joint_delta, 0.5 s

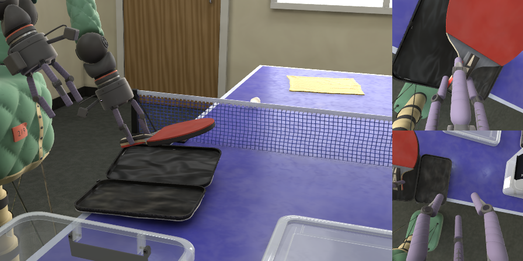R joints 16 11 -9 138 105 -6 6, 486 -304 270, 56 3 -83, 59 -71 38, 62. L joints -29 8 83 55 117 -34 -43, 528 -54 127, 46 2 -89, 77 -51 39, 45. Torso joints 237. Camera 1079 -1252 567, -29 91 -31, 95 32 2

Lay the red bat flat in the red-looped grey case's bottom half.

R499500499501505500495500 L413720389398653445467491
